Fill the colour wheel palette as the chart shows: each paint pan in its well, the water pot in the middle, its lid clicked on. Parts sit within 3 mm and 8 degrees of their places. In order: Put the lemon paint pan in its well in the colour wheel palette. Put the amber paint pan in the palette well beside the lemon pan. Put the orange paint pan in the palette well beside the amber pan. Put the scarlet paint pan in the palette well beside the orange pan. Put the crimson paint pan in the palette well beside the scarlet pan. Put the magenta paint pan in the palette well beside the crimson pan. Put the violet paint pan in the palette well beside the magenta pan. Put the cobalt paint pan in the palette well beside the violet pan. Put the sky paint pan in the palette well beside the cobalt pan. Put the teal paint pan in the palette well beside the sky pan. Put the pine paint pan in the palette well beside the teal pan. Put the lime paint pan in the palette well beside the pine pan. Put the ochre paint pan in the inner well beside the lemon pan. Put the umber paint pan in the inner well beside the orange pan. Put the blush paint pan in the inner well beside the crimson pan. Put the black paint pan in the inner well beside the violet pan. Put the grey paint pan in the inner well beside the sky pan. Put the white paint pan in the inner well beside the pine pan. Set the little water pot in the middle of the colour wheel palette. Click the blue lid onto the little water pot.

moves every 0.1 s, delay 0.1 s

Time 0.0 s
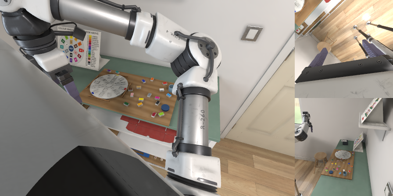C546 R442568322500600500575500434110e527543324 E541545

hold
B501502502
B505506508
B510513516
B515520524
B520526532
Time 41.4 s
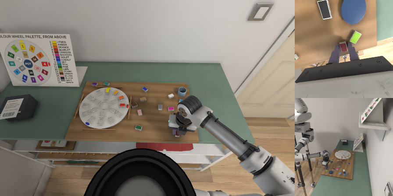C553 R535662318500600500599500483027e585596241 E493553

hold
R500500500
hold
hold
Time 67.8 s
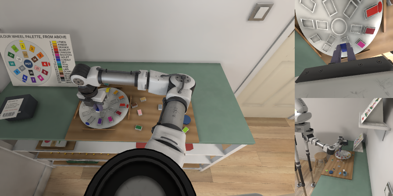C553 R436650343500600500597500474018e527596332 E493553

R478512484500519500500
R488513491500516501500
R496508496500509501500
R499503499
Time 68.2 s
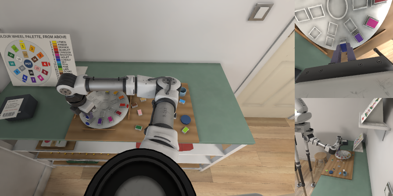C553 R427655336500600500586500450018e518601333 E493553

R500500500500501500500
hold
hold
R501505501
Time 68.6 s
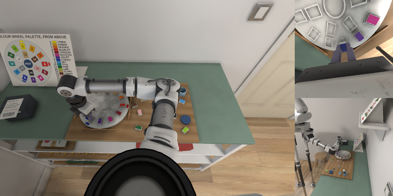C553 R426656336500600500584500446018e518602333 E493553

R502510501
R501511501e501501499
R500509501
R499507501
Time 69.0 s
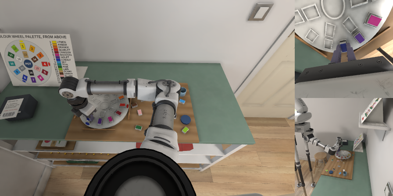C553 R427659336500600500585500447018e518603332 E493553

R499506501
R499505501
hold
hold
R499502501500499500500
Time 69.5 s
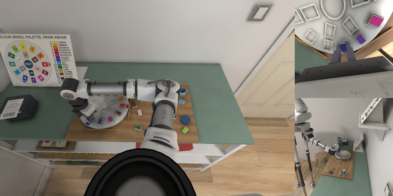C553 R426660336500600500584500446018e518604332 E493553

R499499501
R499501501
R499503501
R500506500
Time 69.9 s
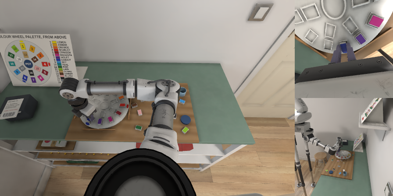C553 R427660336500600500585500447018e517603332 E493553

R500508500
hold
hold
R499504500500500500515
hold
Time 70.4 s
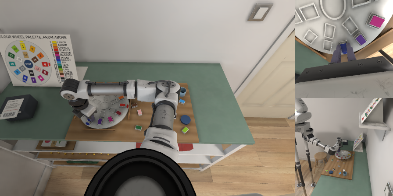C553 R427661336500600500585500447018e518604332 E493553

hold
hold
hold
R501501500
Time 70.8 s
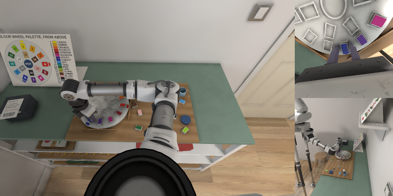C553 R427662336500600500585500447033e518604332 E493553

R501498500
R500492500
R503485501500499500500
R515481503500496500500
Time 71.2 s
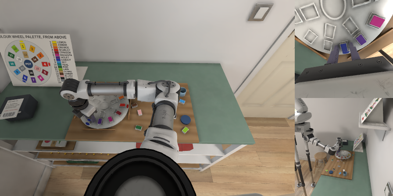C553 R427660336500600500585500447033e518604332 E493553

R529481507500492500497e528487496
R543486511500486500500e542487490
R552493512500481500500e548488484
R556498513500479499500e551490479
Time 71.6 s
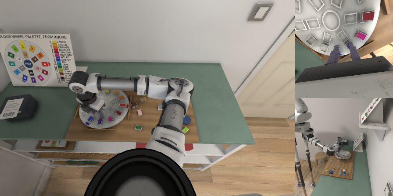C553 R440653340500600500592500460033e528600330 E493553

R556499513500479499500e549490476
R557499514500480499500e545490474
R557500514500479500500e544489471
R556500513500479500500e541489469
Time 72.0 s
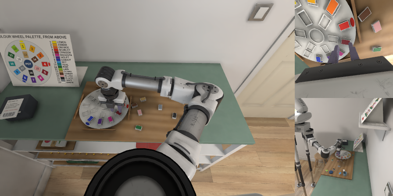C553 R463653345500600500599500488030e548596320 E493553

R556500513500479499500e538489468
R556500513500479499500e534488468
R557500514500479499500
R556499514500479500500
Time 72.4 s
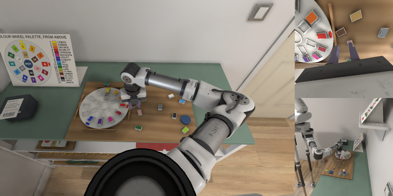C553 R486653350500600500598500518030e564591307 E493553

R556499514500479500500
R556500514500479499500e520490472
R556500514500479499500e517490474
R556500513501479499500e515490475
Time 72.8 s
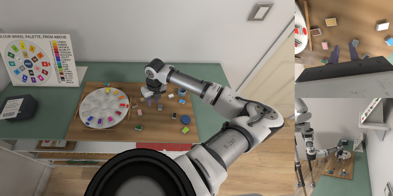C553 R509652356500600500589500546030e574588294 E493553

R557499513501479500500e513492476
R557500513500479499500e511493479
R555501514500479499500e507496485
R550506513500479499500e505497489
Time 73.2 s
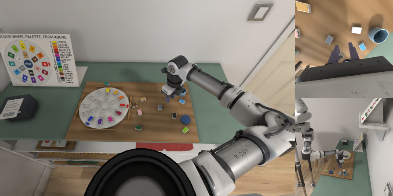C553 R532652361500600500572500569030e579584285 E493553

R543510511500479500500
R530514507500483500500
R516515504501487500500
R505510501501493499500
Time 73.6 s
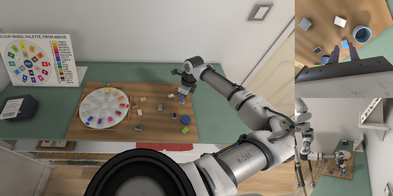C553 R547657365499600499552501586030e580585281 E493553

R501504500
hold
hold
R499505500
R499509499
